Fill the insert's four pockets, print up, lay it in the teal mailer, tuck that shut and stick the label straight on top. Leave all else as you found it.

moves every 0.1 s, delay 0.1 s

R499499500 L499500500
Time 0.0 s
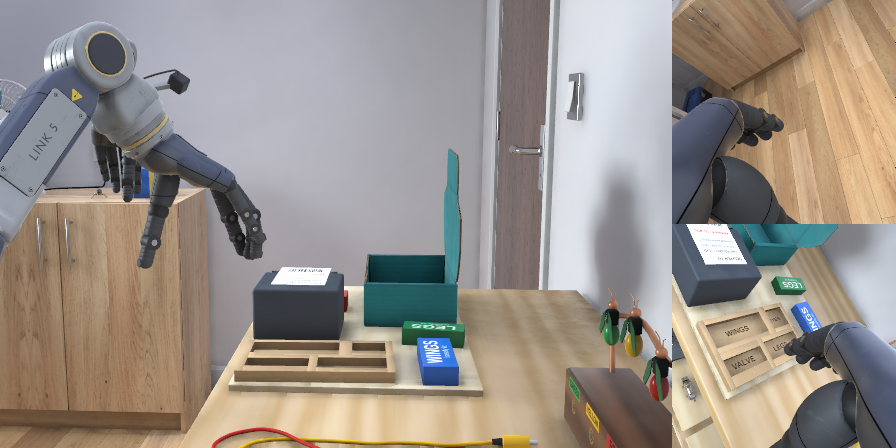C509 R460544470500600501585500552096t515488623i521606624m504606625r487607622l472604602e414549407 L417539570501600499517499401096t515512623i521394624m504394625r487393622l472396602e390534490

B501502499
B505507496
B509514492
B514522489
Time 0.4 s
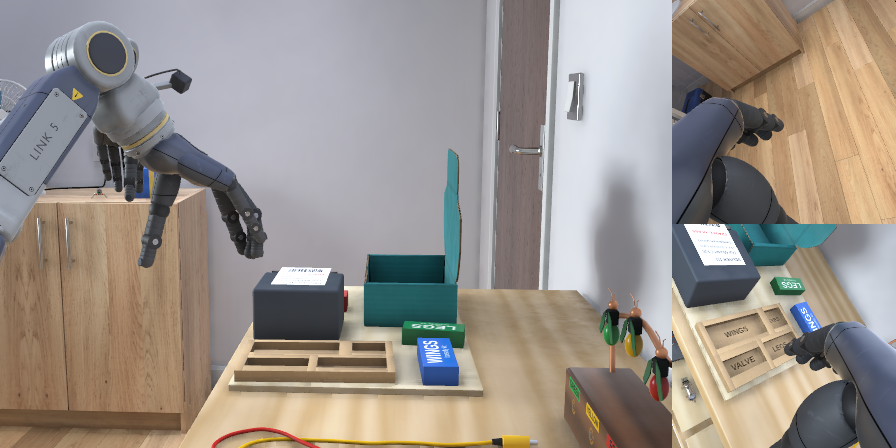C509 R461544470500600501586500552096t515488623i521606624m504606625r487607622l472604602e415549408 L418538571501600499516499401096t515512623i521394624m504394625r487393622l472396602e391534491

B518529485
B522535482
B526540479
B530544476
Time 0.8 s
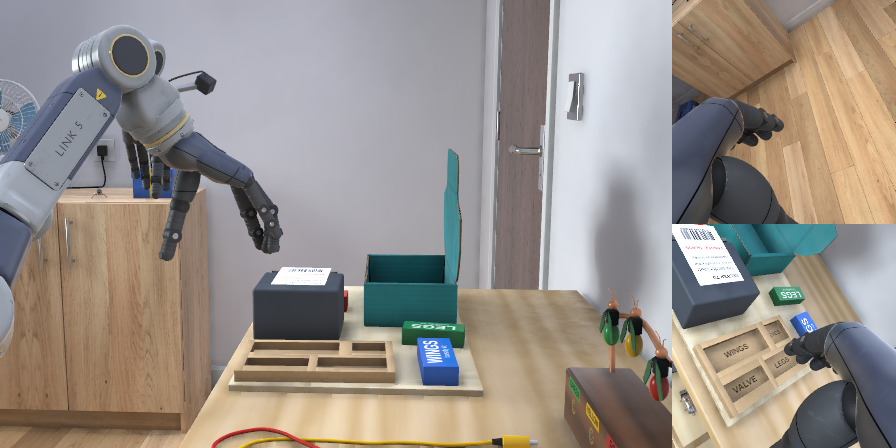C509 R465544480500600501588500547096t515488623i521606624m504606625r487607622l472604602e416549419 L427539583501600499511499401096t515512623i521394624m504394625r487393622l472396602e395534503

B532548474
B534552473
B536555471
B537556470
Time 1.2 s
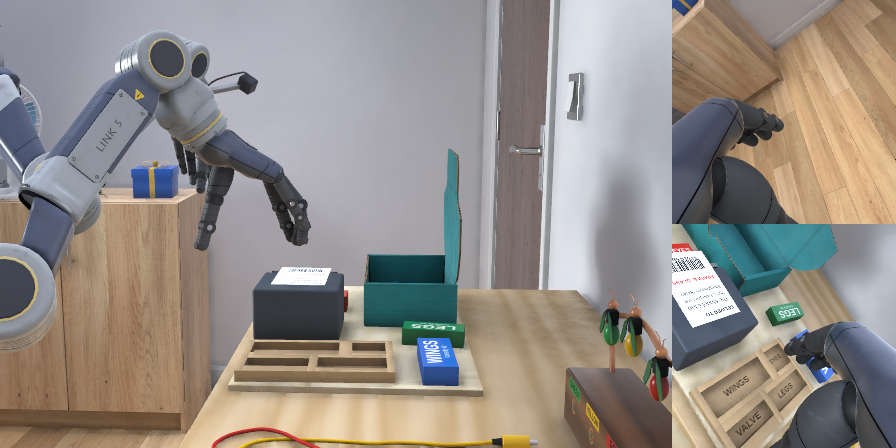C509 R473544495500600501592500540096t515488623i521606624m504606625r487607622l472604602e419549437 L445539601501600499503499400096t515512623i521394624m504394625r487393622l472396602e405534522

B538557469
R499500500 L499499500 B538557470
B537556470
B535553471
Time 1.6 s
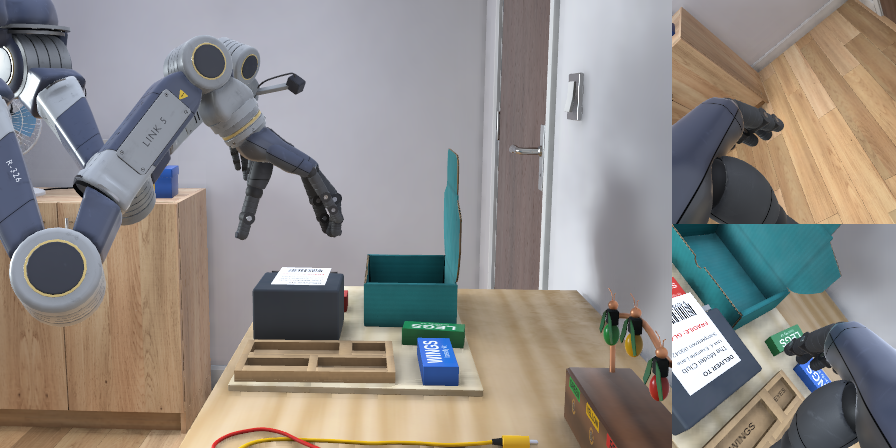C509 R486544513500600501595500530096t515488623i521606624m504606625r487607622l472604602e426549464 L468539621501600499492499400096t515512623i521394624m504394625r487393622l472396602e423534550

B534551473
B531548475
B528543477
B525538479
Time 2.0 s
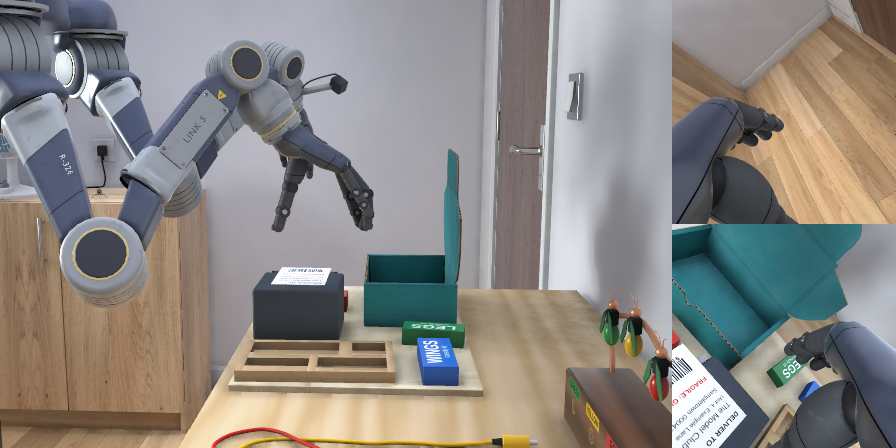C509 R495544525500600501597500523096t515488623i521606624m504606625r487607622l472604602e431549478 L486539634501600498485498401096t515512623i521394624m504394625r487393622l472396602e433534564

B522532482
B517526486
B512520490
B508513493
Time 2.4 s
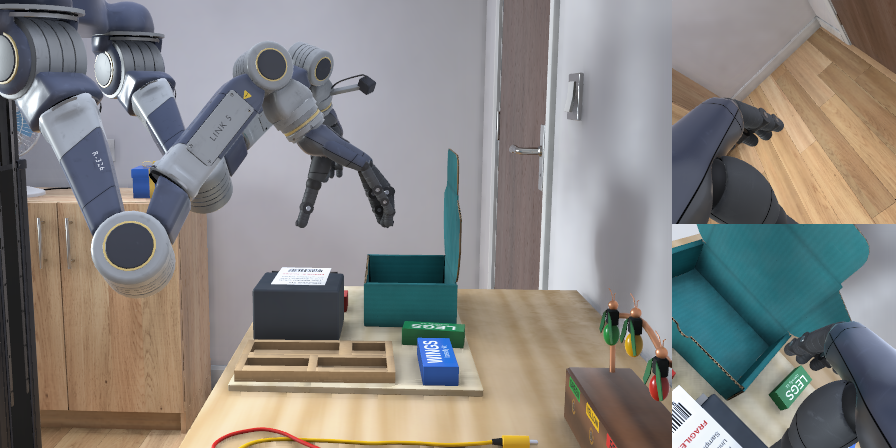C509 R503544532500600501598500518096t515488623i521606624m504606625r487607622l472604602e437549489 L498539641501600498480498402096t515512623i521394624m504394625r487393622l472396602e444534575

B504506497
hold
hold
hold
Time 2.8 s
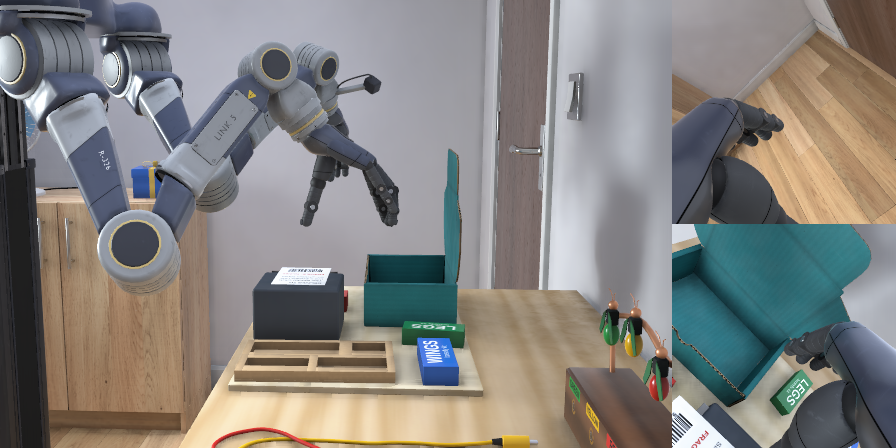C509 R503544533500600501598500517096t515488623i521606624m504606625r487607622l472604602e438549492 L500539643501600498479499402096t515512623i521394624m504394625r487393622l472396602e446534578

hold
hold
hold
Li499500500m500513500r500505501
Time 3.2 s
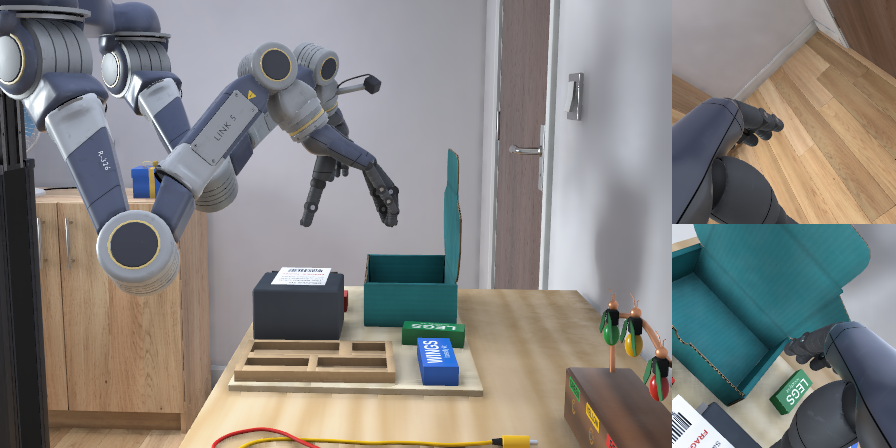C509 R504544533500600501598500517096t515488623i521606624m504606625r487607622l472604602e438549492 L500539642501600498479499402096t515512623i521394624m504394625r487393622l472396602e446534578

Li496500500m500539491r500528499l501515506
Li495500500m501556468r501560477l505546502
Li496500500m502544454r502557452l507562477
Lm502521461r505531449l506545454
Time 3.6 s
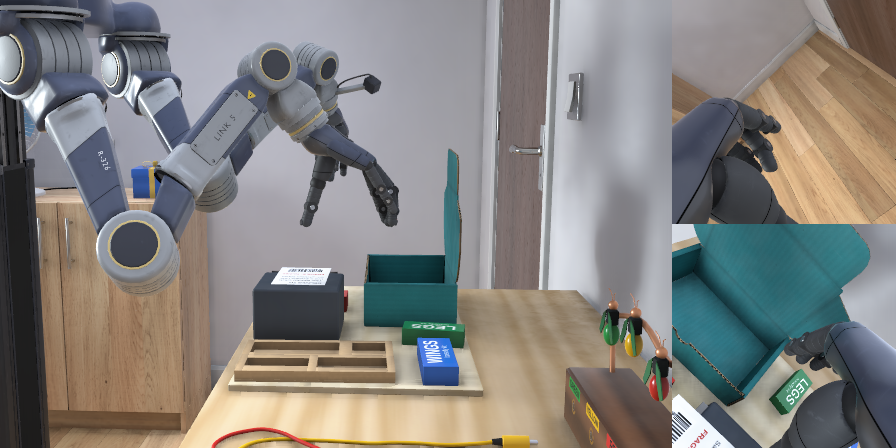C509 R503544533500600501598500517096t515488623i521606624m504606625r487607622l472604602e438549492 L500539642501600499479499402077t515512623i517395624m505446604r486444609l473431608e446534578

Lm501505481l504516459
Lm500501494r500500490l501501482
hold
Lm500500499r500500499l501500498
